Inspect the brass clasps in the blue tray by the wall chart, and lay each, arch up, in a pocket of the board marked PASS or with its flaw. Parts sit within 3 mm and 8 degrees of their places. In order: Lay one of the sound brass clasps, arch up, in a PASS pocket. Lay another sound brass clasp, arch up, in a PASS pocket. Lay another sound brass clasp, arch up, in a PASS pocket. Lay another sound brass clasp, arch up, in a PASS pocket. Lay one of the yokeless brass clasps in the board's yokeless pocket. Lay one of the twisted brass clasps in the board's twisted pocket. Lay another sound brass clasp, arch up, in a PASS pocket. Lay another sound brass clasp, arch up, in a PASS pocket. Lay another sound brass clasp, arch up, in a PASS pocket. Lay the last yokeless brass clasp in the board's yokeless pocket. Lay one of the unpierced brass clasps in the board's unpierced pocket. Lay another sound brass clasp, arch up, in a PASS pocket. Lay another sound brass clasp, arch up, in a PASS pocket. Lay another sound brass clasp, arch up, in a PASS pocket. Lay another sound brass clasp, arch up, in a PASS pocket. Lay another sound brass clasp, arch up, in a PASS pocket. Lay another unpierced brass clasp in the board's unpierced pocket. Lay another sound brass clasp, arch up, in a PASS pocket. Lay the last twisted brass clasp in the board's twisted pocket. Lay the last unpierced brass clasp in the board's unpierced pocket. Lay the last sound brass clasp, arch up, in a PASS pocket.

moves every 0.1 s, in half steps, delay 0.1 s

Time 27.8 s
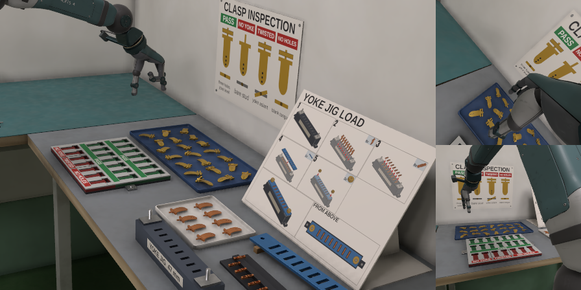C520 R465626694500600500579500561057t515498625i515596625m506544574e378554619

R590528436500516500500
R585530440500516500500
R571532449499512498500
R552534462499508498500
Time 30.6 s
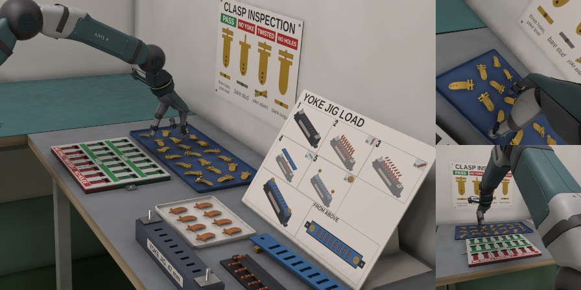C520 R475653683482598489582521553057t515498625i515596625m506544574e393567624

R497518499
R497518499
R499510498
R492504488500500500500
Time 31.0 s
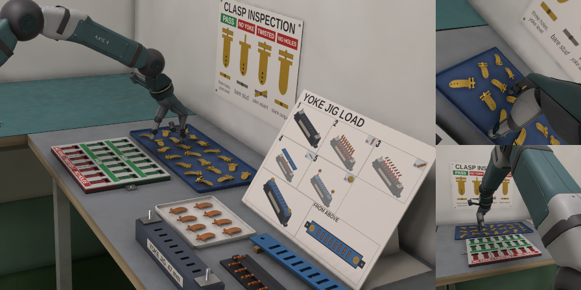C520 R475656683482598489582521553057t515498625i515596625m506544574e393567625

R485502476500502500500
R484498465
R489498464500504500500
R495500462500506500500
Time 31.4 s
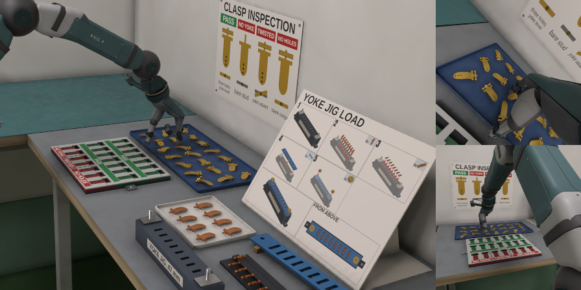C520 R472657676483598489583521552057t515498625i515596625m506544574e390563622

R501498461500506500500
R503490473501504497500
R509484490502502495500t500504500i500494500
R527492505505500490500t500508496i500488490
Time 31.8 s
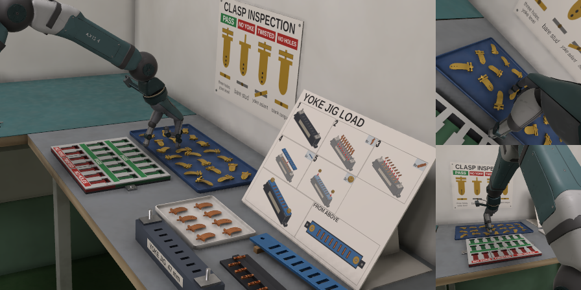C520 R473655671484598491585518549055t515499625i515594625m506544574e389560619

R548508511507500485500t500510492i500488488
R558522515509500482500t500510487i501490484
R556526514509500482500t500509486i500497493
R539524509507498483500t500505491i500498495
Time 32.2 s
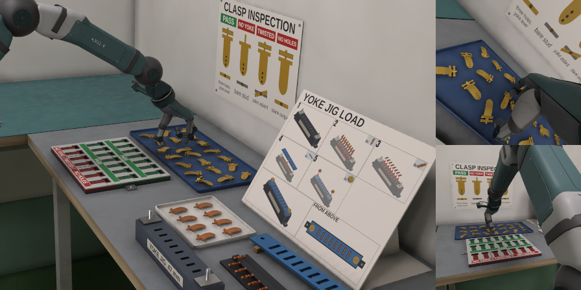C520 R484658674495600496586506550033t516513612i516579610m506544574e394565620

R523518505504498488500t500502497i500499499
R509508501t500504500i501495499m500500498
R503504501501500497500t500501500i500499500m500500501
Rt500500498i500501499m500500501
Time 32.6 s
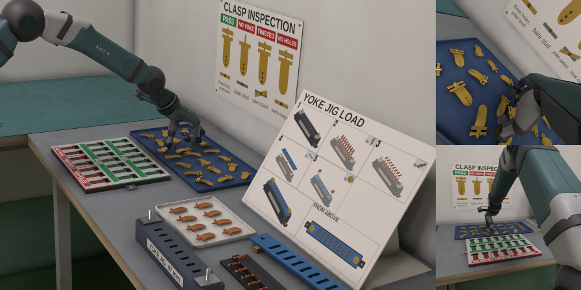C520 R487661675501600498586501551028t516516609i516576608m506544573e395567621

hold
hold
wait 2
R500510500502502499500
R500518500
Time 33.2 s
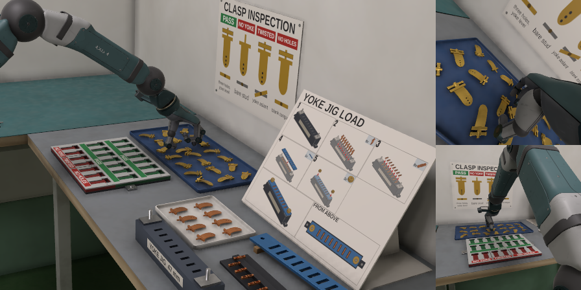C520 R487661675501600498586500551030t516515607i516578608m506544574e395567621

R500518500
R498510501
hold
hold
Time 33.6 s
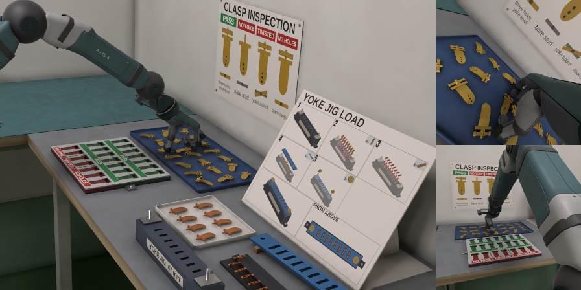C520 R487664675501600499587500550030t516515607i516578608m506544574e396568621

Rt501504499i501495500
Rt501505499
Ri500495500
Rt500501500i499500500
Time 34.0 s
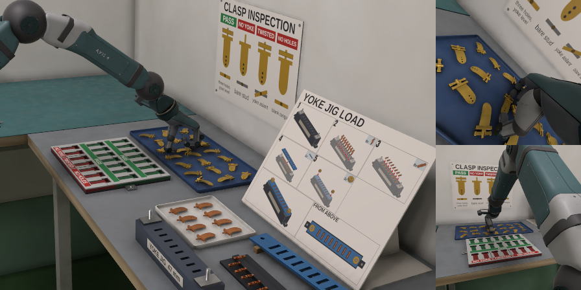C520 R487664675501600499587500550025t517518606i517574608m506544574e396568621

Rt499502500i500498499m500500499
Rt500503500i501496499m500500497
Rt500503499
Rt500504499m500500497
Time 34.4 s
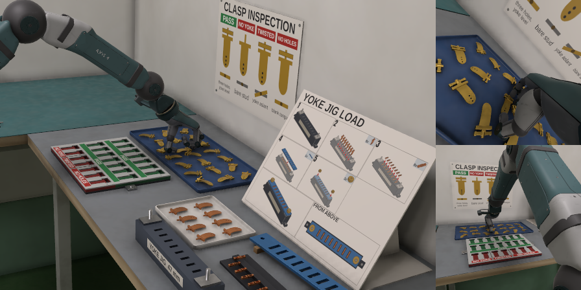C520 R487664675501600499587500550025t516519607i517574608m506544572e396568621

Rm500500497
Rm500500497
Rm500500497
hold
R500492500m500500497
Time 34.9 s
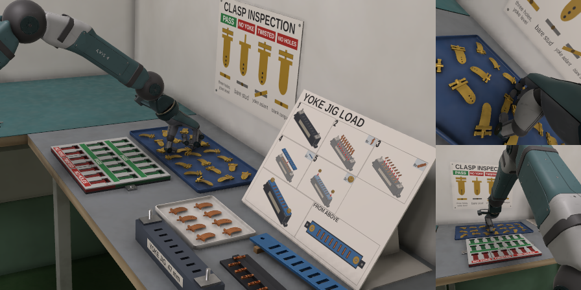C520 R487664675501600499587500550025t516519607i517574608m506544568e396568621

R497480497
R483470487501502502500
R462468475m500501498
R437476461501502502500
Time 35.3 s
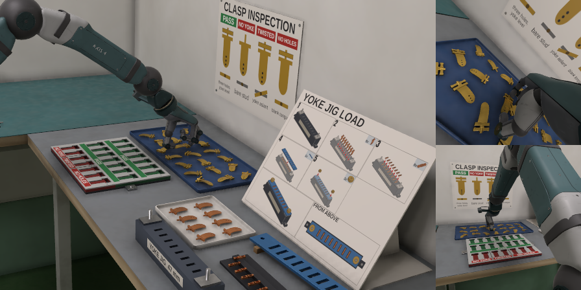C520 R483659673501600499587500549025t516519607i517574608m506544565e392563619

R420484448500502500500
R411492440500504500500
R413496440501504502500
R424500448
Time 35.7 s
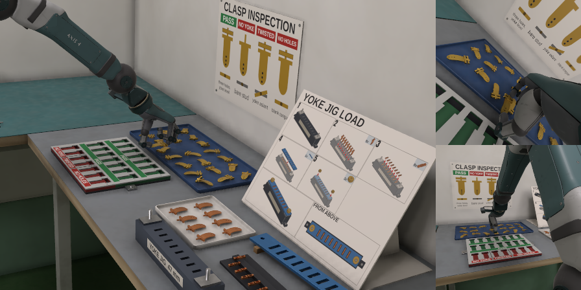C520 R466656661501600500588499547026t516519607i517574608m506545564e379552611

R439502458501502502500
R459506474501502502500
R478510485
hold
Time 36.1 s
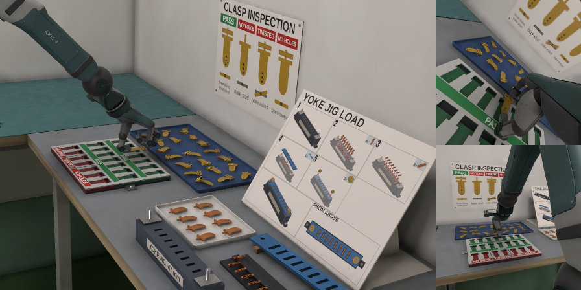C520 R456658655500600500589499546026t516519607i517574608m506545564e373548607

hold
R500500500
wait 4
R500510500
R501518497501502502500
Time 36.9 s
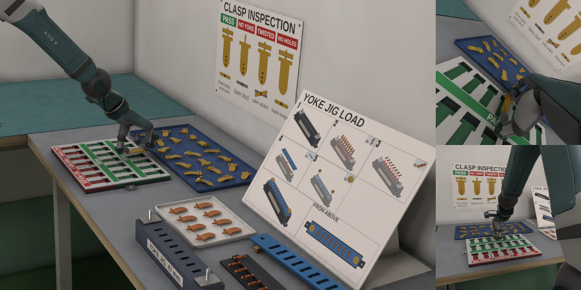C520 R456658655500600500589500546026t516519607i517574608m506545564e373548608

R501518497
R500510500t501503499i500497499
Rt500501500i500499500
Rt500499500i500501500
